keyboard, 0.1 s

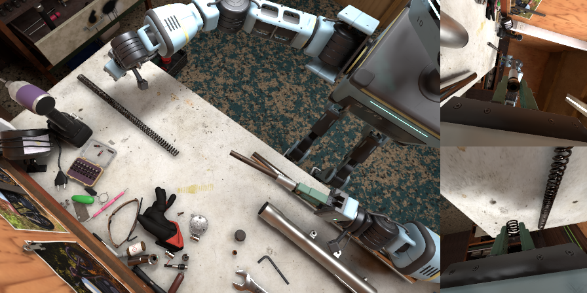R -292 707 527, -43 84 33, -60 1 -80, 23. L 230 627 124, -88 -5 47, 4 -100 -3, 25. Camera 779, 5 94 35, 100 -5 0

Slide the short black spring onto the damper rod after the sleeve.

R> d20 r6 s20 k2 l3 x23 L> x25
